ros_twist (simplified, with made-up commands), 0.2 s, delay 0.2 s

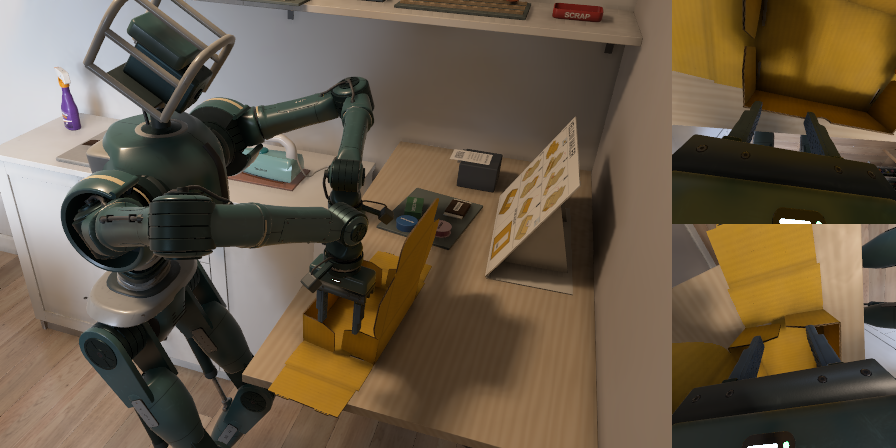R 446 -133 996, -2 1 -100, -99 16 2, 59. L 397 44 996, 0 0 -100, -16 -99 0, 60. Base. Camera 692 -993 1726, -25 83 -51, 95 30 3

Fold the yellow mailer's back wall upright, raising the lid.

right_twist: {linear: {x: 0.000, y: -0.002, z: -0.001}, angular: {x: 0.01, y: -0.04, z: 0.00}}
right_gripper: {position: 0.060}
left_twist: {linear: {x: 0.000, y: 0.000, z: 0.000}, angular: {x: 0.00, y: 0.00, z: 0.00}}
left_gripper: {position: 0.060}
cmd_vel: {linear: {x: 0.000, y: 0.000}, angular: {z: 0.00}}
